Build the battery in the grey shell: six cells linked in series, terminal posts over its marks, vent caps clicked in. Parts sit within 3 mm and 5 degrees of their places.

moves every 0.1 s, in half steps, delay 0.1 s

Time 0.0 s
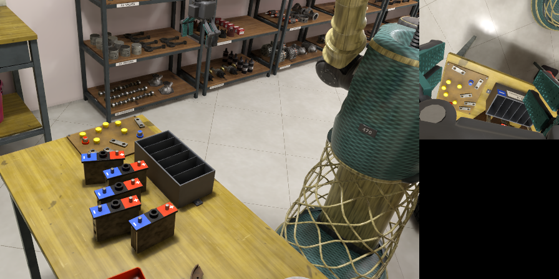C535 R502625586500600500572500430112e597521526

hold
B505500500
B516500500
B531500500
B544500500
B552500500
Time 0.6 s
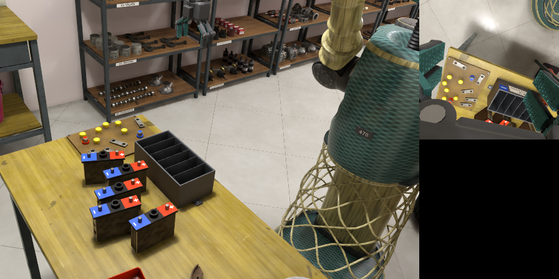C535 R493625577500600499572500431112e588521517

R499500497 B554500500
B551500500
B544500500
B532500500
B516500500
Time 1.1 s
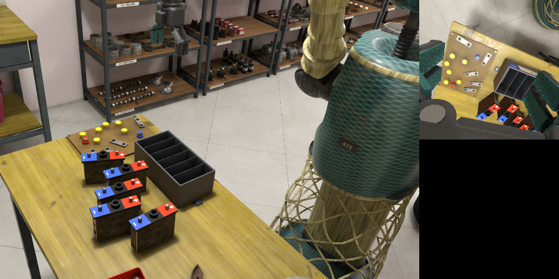C535 R475625558501600500572499431112e570522499

hold
hold
hold
hold
hold
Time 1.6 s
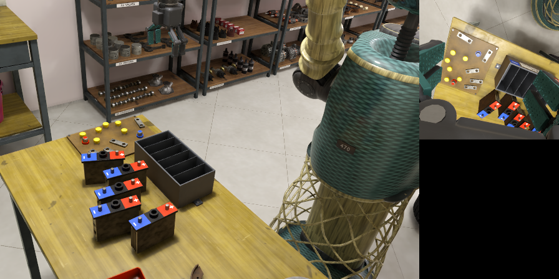C535 R475625558500600500572499431112e570522499

hold
hold
hold
R497490473500492500460
R494482443500484500460
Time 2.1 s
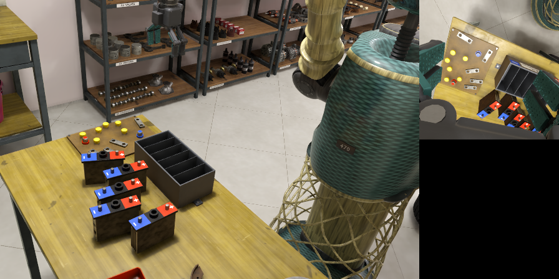C535 R475624556500600499574499432109e571521498

R490482418500480500460e528508472
R485490401500476500460e528508472
R483498398500474500467e530492501
R485498399500474500500e524484514
R486498400497474501500e518482524
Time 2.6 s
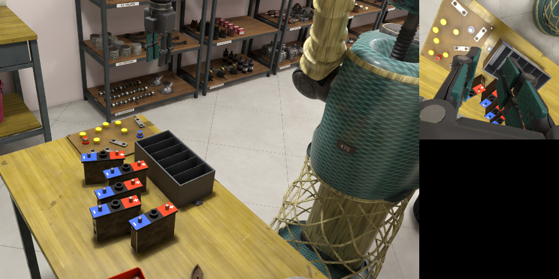C535 R471622531501600501587500450035e578521495

R487500395497474501500e512488516
R485504394500474500500
R484506396500474500500
R486508397497474501500e493502500
R485510399497474501500e486496513
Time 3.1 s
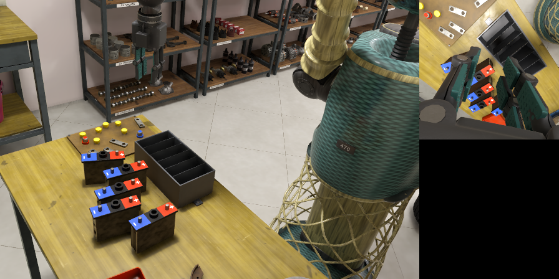C535 R467623499500600500597500476035e579521494

R484514400497476501500
R483518398500474500500
R484522396500474500500
R486526400497474501500e478524474
R486532404497474501500
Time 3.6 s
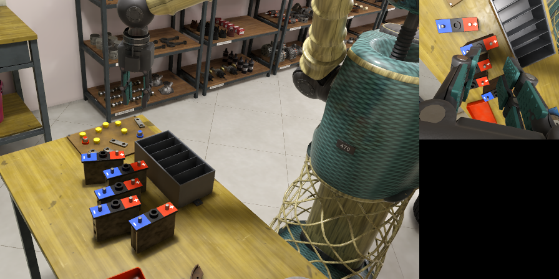C535 R464628474500600501600500498035e574525490

R486538404498474499500
R485546406500474500500
R487552411499474502500e468534468
R489560420497474501500e466536467
R489570427497474501500
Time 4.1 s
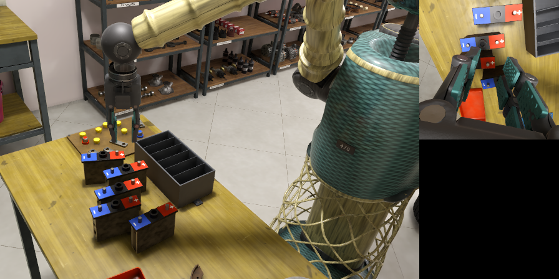C535 R460641449501600501598499522035e565534481

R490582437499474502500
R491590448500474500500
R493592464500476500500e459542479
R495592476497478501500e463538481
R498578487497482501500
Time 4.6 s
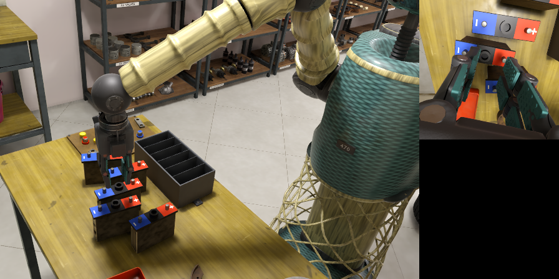C535 R458665436501600501590499544035e554546474

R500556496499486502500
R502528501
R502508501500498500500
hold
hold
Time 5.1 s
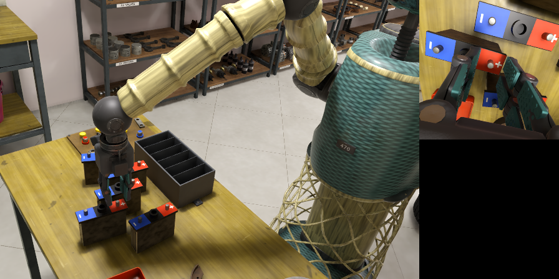C535 R458673436500600500587499550035e551548474

hold
R483494490
R465492480
R452496472
R448502470e465538489
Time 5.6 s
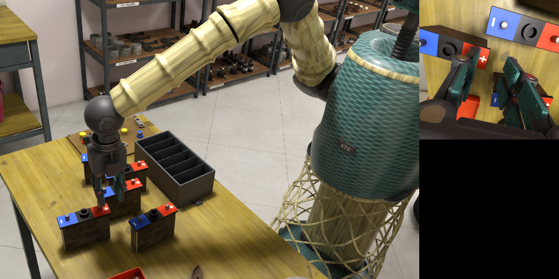C535 R452672432501600500587499550035e546552473

R460504477497502501500e474532489
R477508487e482520494
R491504495e491508499
hold
hold
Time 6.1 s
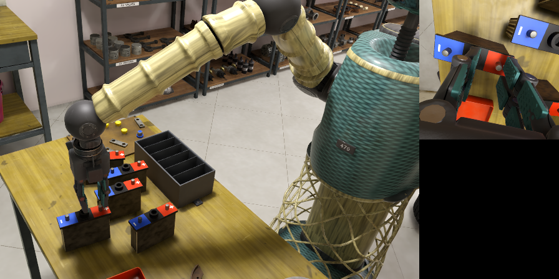C535 R445673429500600499587500549035e542557472

R500498500
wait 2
R486496492
R474492485
R474500485
R483508490
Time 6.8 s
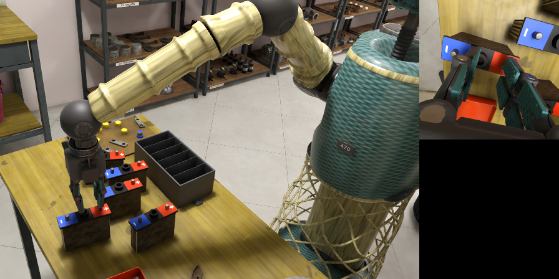C535 R442672427500600499587500549035e539560472

hold
R498500499
hold
hold
R501516498
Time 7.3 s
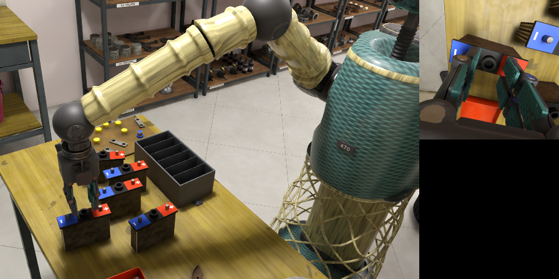C535 R440673426500600499587500549035e537561471

R501532498
R500536500
R500526500
R502512501
hold
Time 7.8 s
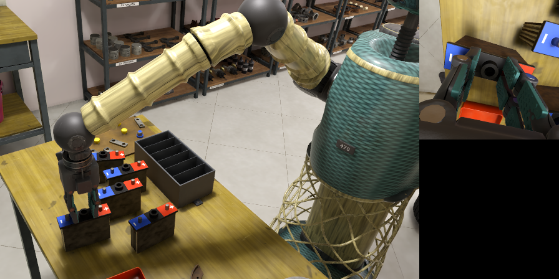C535 R440680425500600499587500549035e536564470

hold
hold
R500498500500500500465
hold
hold
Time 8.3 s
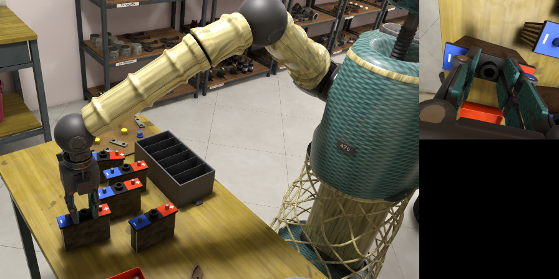C535 R440680425500600499587500549019e536564471

R500500500
hold
hold
R500474500e511492497
R502446501
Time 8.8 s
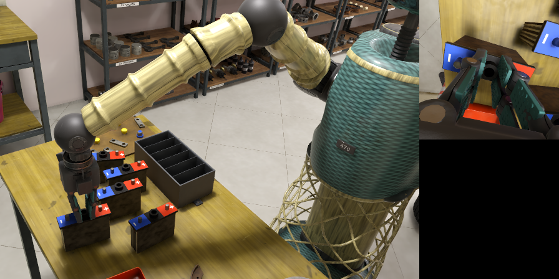C535 R440679426501600499587500549019e536564470

R507408504501498503500
R519380511499496502500
R541388529499496502500e551426527
R562414545500494500500e567422527
R577440554500494500500e571426529
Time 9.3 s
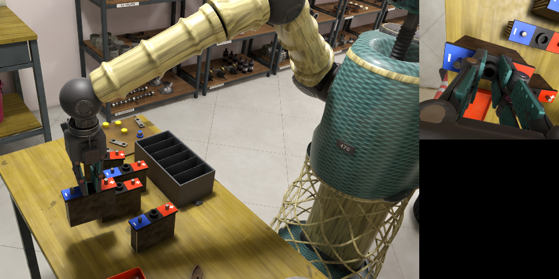C535 R450655433500600500585500553019e548548476

R583450560500494500500e572426535
R586462563500494500500e571432537
R587468564500494500500e569438537
R589476565e570444538
R589478565501496498500e568448539
